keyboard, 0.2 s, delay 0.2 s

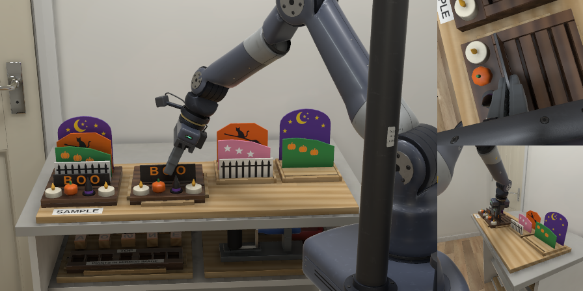R -120 630 1584, -43 90 -2, -5 0 100, 3. Camera 708, 0 34 94, 100 1 0

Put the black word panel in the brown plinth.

> a1 f5 x3
